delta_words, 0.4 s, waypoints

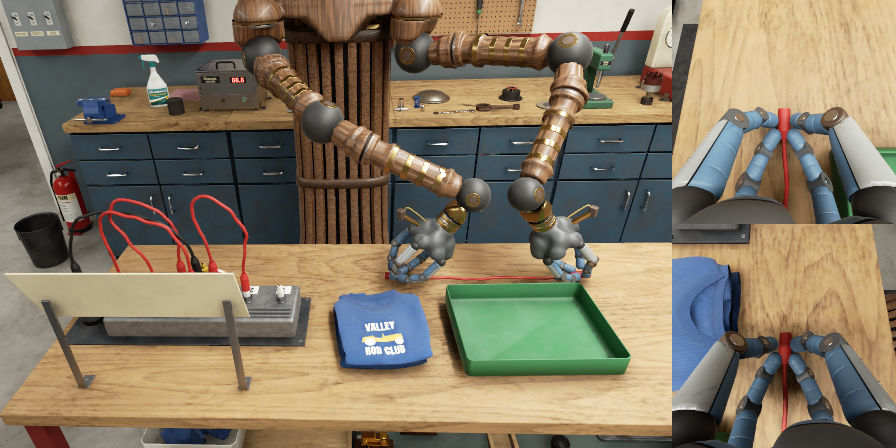R 144 758 1022, -59 81 2, 60 42 68, 22, tips 0 -26 179, 26 0 179, 7 15 177, -11 -6 175. L 597 757 1008, 59 81 -1, 56 -41 -72, 18, tips 0 25 178, 25 0 179, 7 -12 175, -12 7 175. Base. Camera 787, -2 51 86, 100 3 0

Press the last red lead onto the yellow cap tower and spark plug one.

R left 16 up 30 tipnear 2 cw 2 tipright 2 close 15t500500500i500500500m491484491r514509492 L left 15 up 28 near 2 tipnear 2 ccw 2 tipleft 2 close 15t500500500i500500500m491515491r515491491 B500500500
